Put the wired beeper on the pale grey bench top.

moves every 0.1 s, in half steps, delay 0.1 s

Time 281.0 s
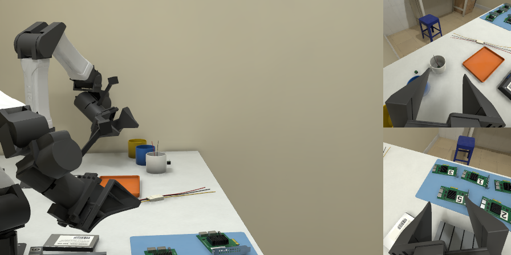C511 R472591533569564534554486417075 L455592704567557453435515426075

hold
L500500500504502500500
L503502499512508499500
L504502497523514498500
L506502496537522499500
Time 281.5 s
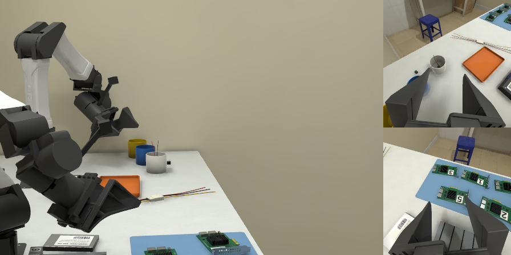C511 R472591533569564534554486417075 L455592703567557452434516426075

L508502497548530498500
L512500499558534496500
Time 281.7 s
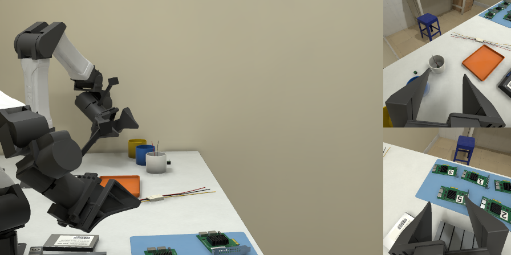C511 R472591533569564534554486417075 L456592702564560452431519431075

L512500504563536496500
L512502504563536496496
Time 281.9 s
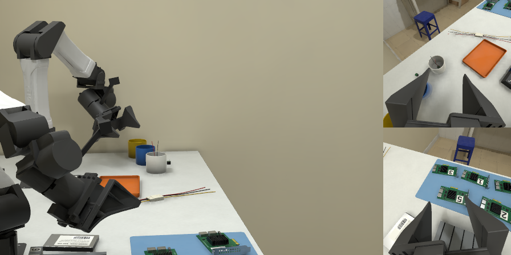C511 R472591533569564534554486417075 L457592702562564455426527438075

L510504503564536497500
L510506503564536497497
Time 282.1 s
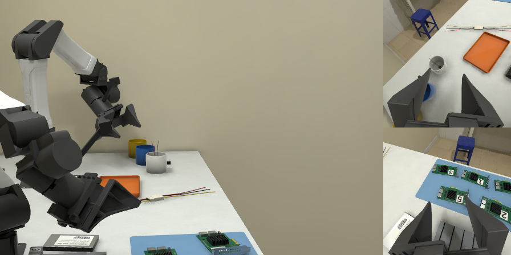C511 R472591533569564534554486417075 L457592701559569457422534448071

L509504505565536495500
L511502505565536495500
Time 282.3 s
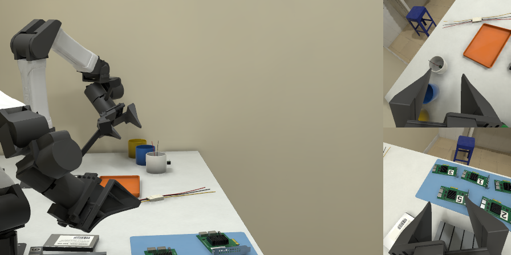C511 R472591533569564534554486417075 L458593700556573461418540458068

L512500508565534495500
L513500509565534495495
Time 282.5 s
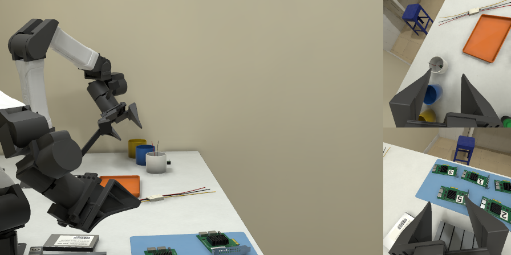C511 R472591533569564534554486417075 L458593699554577466416545469068

L514500512565534495500
L514498512565534495497
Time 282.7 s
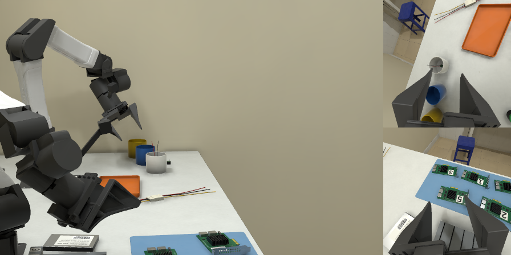C511 R472591533569564534554486417075 L459594699552580471414548481063

L516496513564534493500
L516496513564534493497
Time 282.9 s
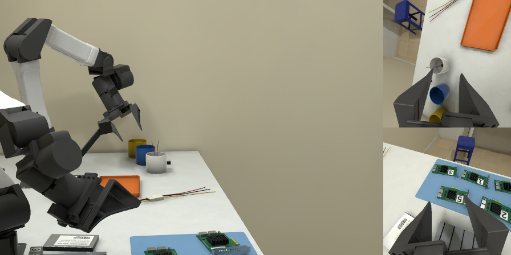C511 R472591533569564534554486417075 L459594698550583476414550493060

L518494514564534493500
L519492516564534493497
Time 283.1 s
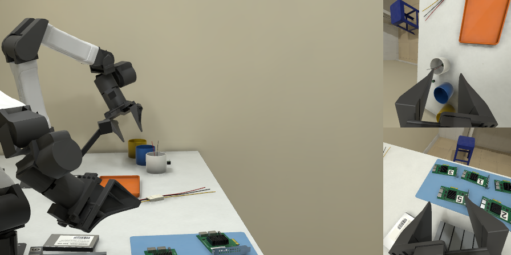C511 R472591533569564534554486417075 L460594698549585482414551505057

L520492517566534494500
L521490520566534494497
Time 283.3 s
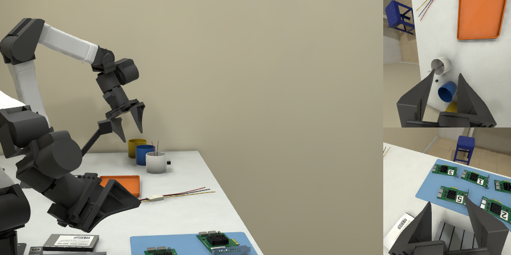C511 R472591533569564534554486417075 L461595697548587488415550518054

L522488518565534491500
L524488519565534491497
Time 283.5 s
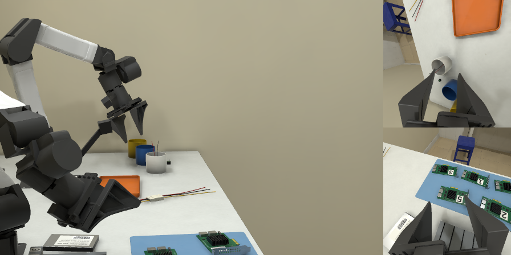C511 R472591533569564534554486417075 L461595697548588494417547530051

L524488519565534491500
L524490519565534491500
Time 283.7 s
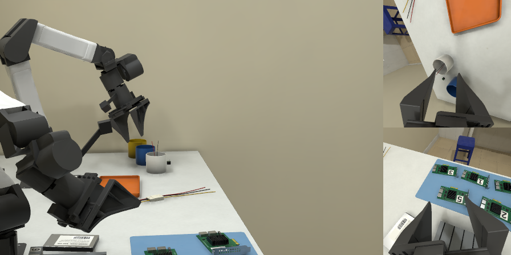C511 R472591533569564534554486417075 L463595697549587501421544542048

L522492518563534492500
L522496518563532492500
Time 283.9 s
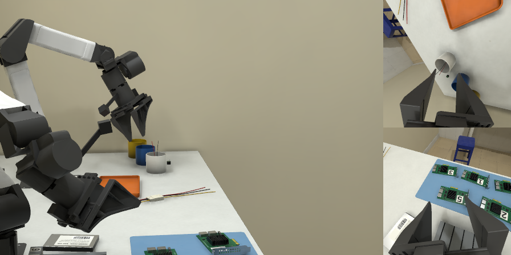C511 R472591533569564534554486417075 L464594697551586507425540553048

L519500516562532493500
L518504514561532495497
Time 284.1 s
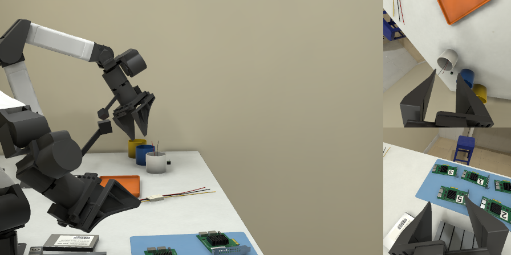C511 R472591533569564534554486417075 L466594697553584514430534563048

L518504514561532495497
L520502515561532495500
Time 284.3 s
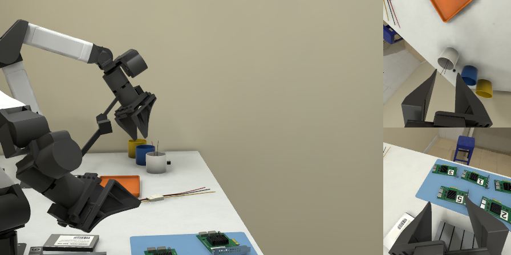C511 R472591533569564534554486417075 L466595696554582519435527571045

L519500516559532494500
L519500516557528493500
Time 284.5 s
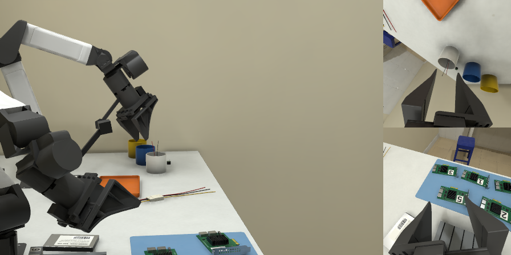C511 R472591533569564534554486417075 L467595696556579524441519578045

L516498517550524494500
L514498516541520494500
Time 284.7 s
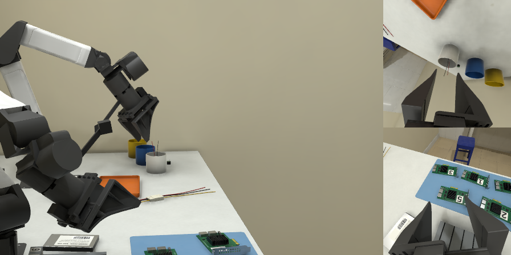C511 R472591533569564534554486417075 L468596696558576528446511584045

L512494515532514494500
hold
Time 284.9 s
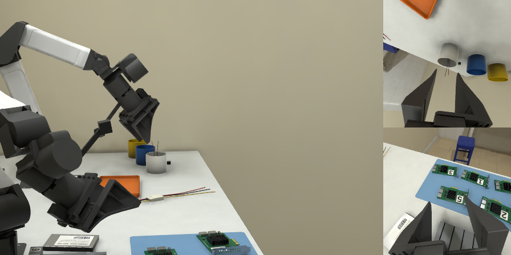C511 R472591533569564534554486417075 L469596697560574531449505586045

hold
hold
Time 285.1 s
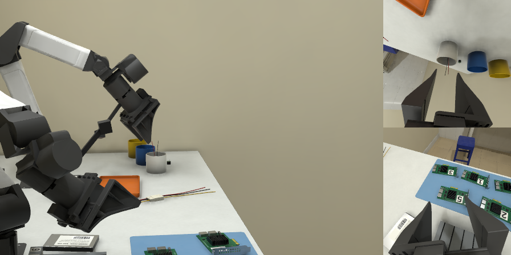C511 R472591533569564534554486417075 L470596698561572533451502587045

L504498506
L514510512
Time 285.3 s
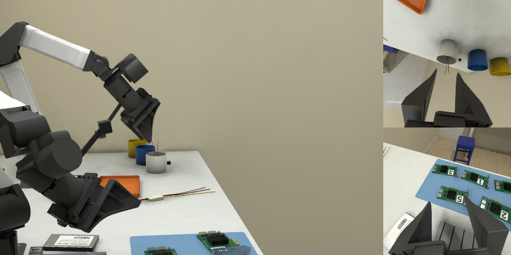C511 R472591533569564534554486417075 L470595698561572534451501587045

L527524518504502497497
L539538525
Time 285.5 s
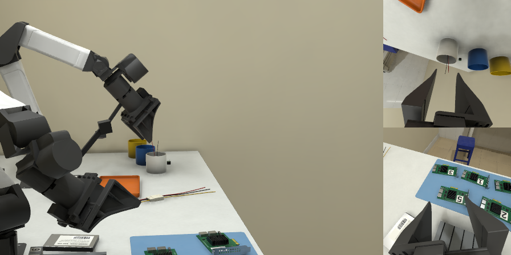C511 R472591533569564534554486417075 L471595699562571534451501587042

L548552529503500499492
L548554529
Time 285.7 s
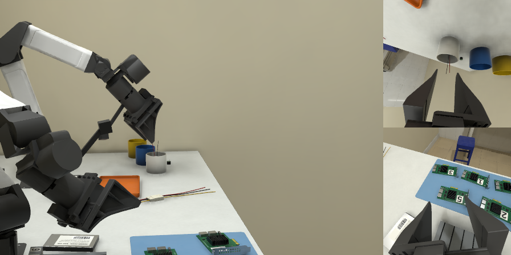C511 R472591533569564534554486417075 L473598700562571535451500587034

L541544525501502498488
L534530517
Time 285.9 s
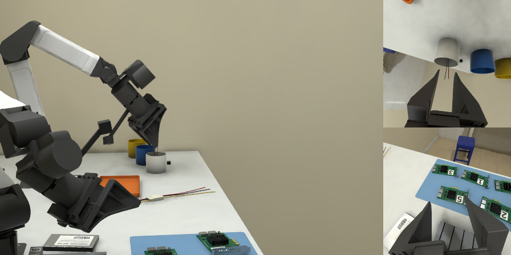C511 R472591533569564534554486417075 L476602702560571535450499587022

L525520513
hold
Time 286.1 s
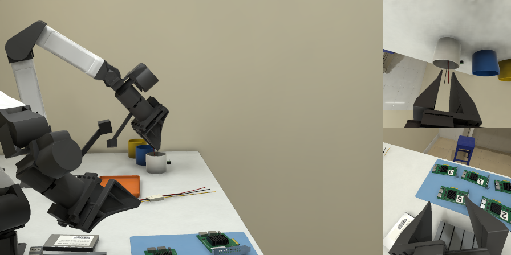C511 R472591533569564534554486417075 L478603703561571535450500587022

hold
L505512503
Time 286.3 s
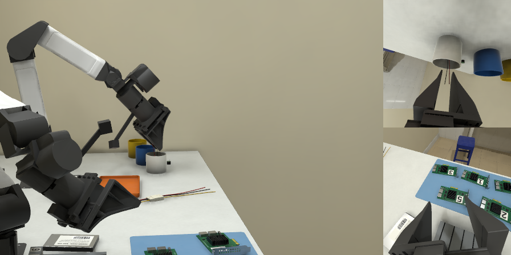C511 R472591533569564534554486417075 L479603703562570535451500587022

L501512503499502502478
L499514502
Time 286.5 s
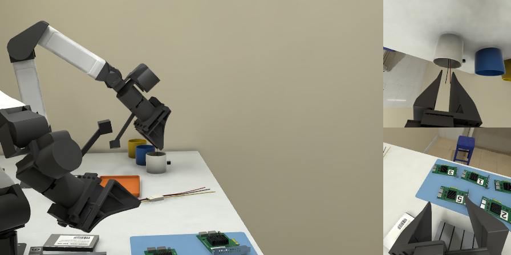C511 R472591533569564534554486417075 L479602703563569535451501587022

hold
hold
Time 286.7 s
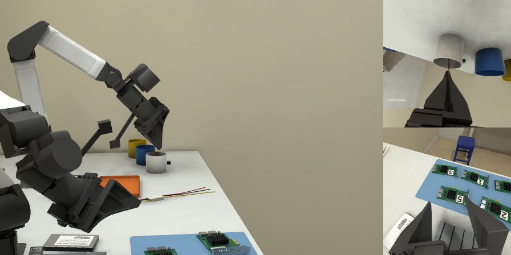C511 R472591533569564534554486417075 L479603704563569535451501587000

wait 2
L499494502
L498472499
L498442499
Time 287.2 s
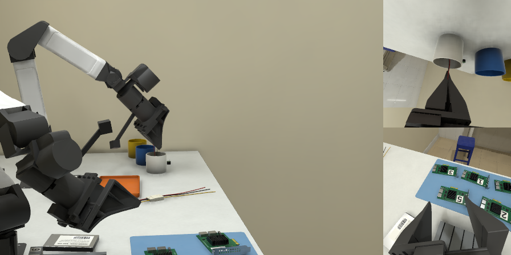C511 R472591533569564534554486417075 L479603703563570535451501587000

L497412501
L501392503
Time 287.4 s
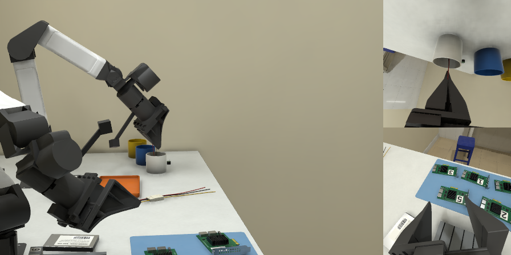C511 R472591533569564534554486417075 L479600703561571535451500587000

L499390502
L491410500
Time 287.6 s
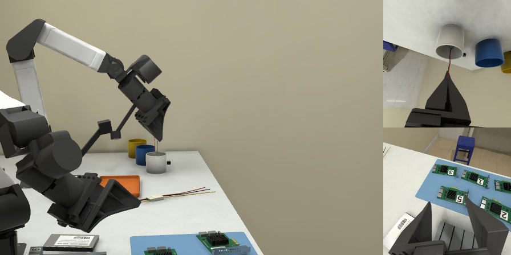C511 R472591533569564534554486417075 L481592704563569535451501587000

L485440499
hold
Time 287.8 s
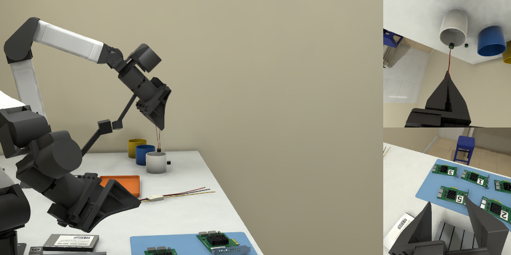C511 R472591533569564534554486417075 L481586704564568535451501587000

hold
hold
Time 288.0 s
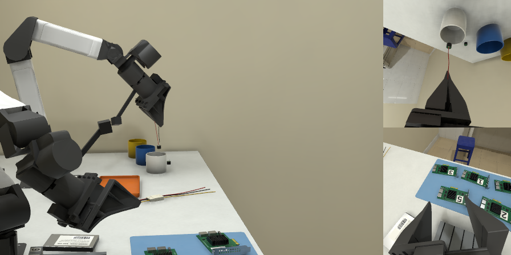C511 R472591533569564534554486417075 L480586704563570535451501587000

hold
hold
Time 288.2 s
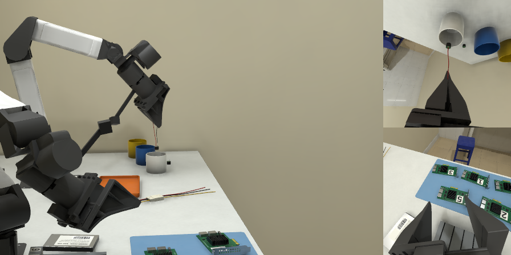C511 R472591533569564534554486417075 L479587704561571535451500587000

hold
hold
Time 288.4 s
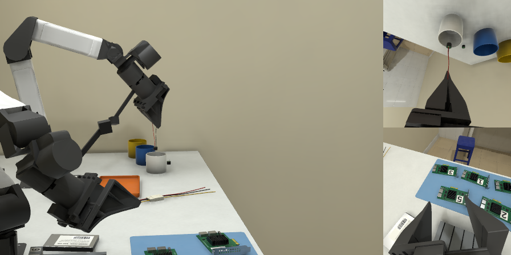C511 R472591533569564534554486417075 L479587703561571535451500587000

hold
hold
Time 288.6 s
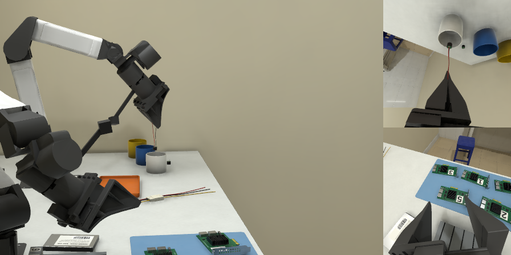C511 R472591533569564534554486417075 L479587703561571535451500587000

hold
hold
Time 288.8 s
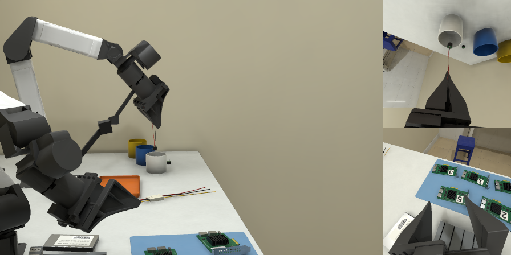C511 R472591533569564534554486417075 L479587703561571535451500587000

hold
hold
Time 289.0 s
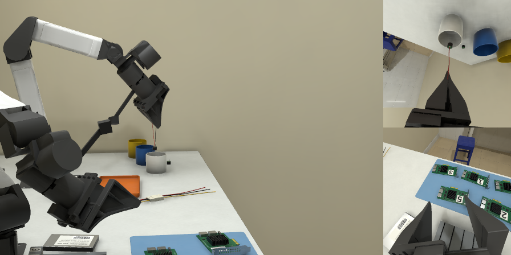C511 R472591533569564534554486417075 L479587703561571535451500587000

hold
hold
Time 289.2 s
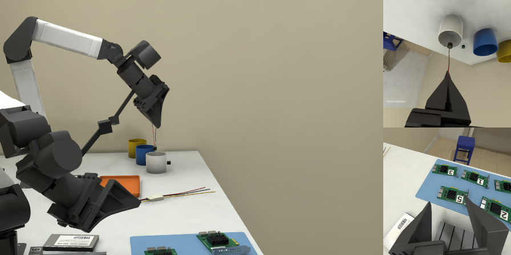C511 R472591533569564534554486417075 L479587703561571535451500587000

L510480489502502496500
L518480473502504496500
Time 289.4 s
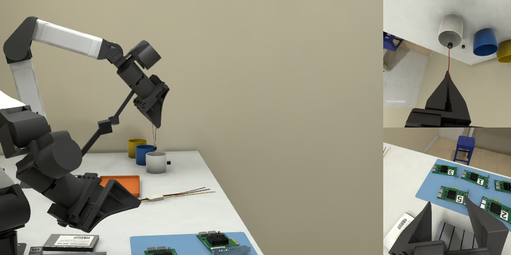C511 R472591533569564534554486417075 L479587703561571535451500587000

L534480452503506495500
L548486433503508495500
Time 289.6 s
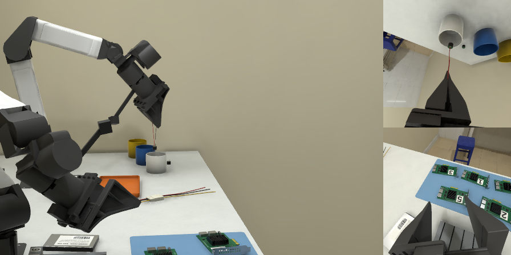C511 R472591533569564534554486417075 L480586701562571534452500588000

L563506413503510495500
L571530406502510496500
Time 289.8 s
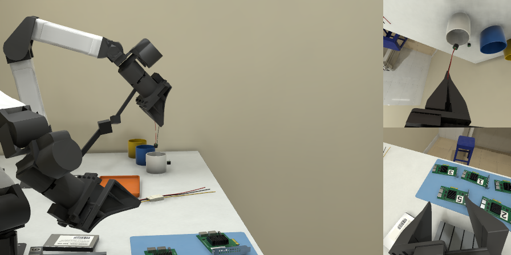C511 R472591533569564534554486417075 L483585696564570532456500590000

L571558410501510494500
L568574420502512492500
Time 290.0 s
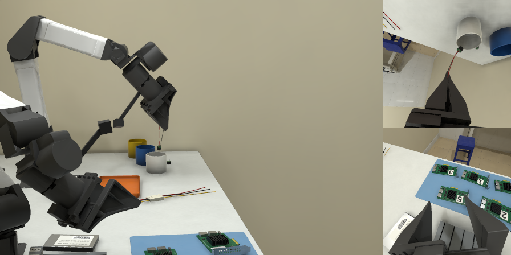C511 R472591533569564534554486417075 L486589689564571529460499592000

L557580442502510487500
L542586463502508487500
